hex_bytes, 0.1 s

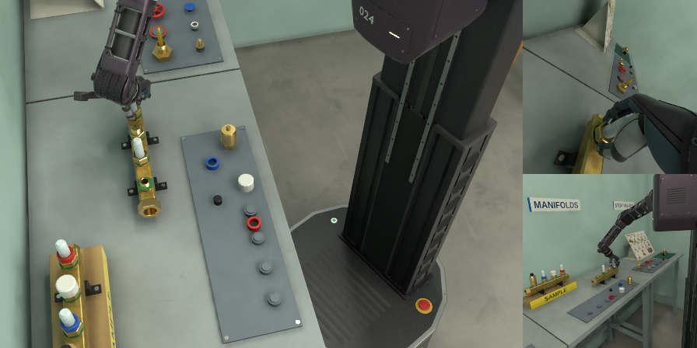R -278 1041 949, 0 100 0, 6 0 100, 30, tips 10 18 104, 21 59 105, 5 62 106, -9 36 47, -18 35 43. Base. Camera 1123, 0 80 60, 100 0 0

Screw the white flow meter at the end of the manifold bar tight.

8007FF7BF80C80471D63380C7FD8067F68178028008008008007F98148007FA80E800800800
